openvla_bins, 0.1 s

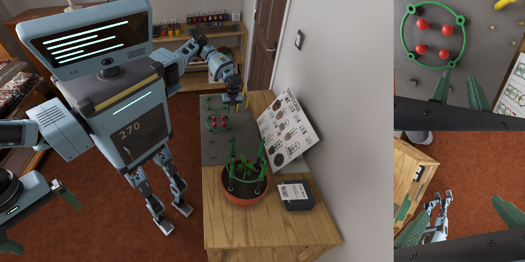R -311 196 425, 11 70 70, -70 56 -45, 110. L 212 -123 1244, 8 69 72, 100 -5 -7, 28. Base. Camera 973, -9 -69 -72

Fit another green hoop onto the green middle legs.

128 128 128 128 128 128 255 130 129 141 128 127 127 66 128 128 128
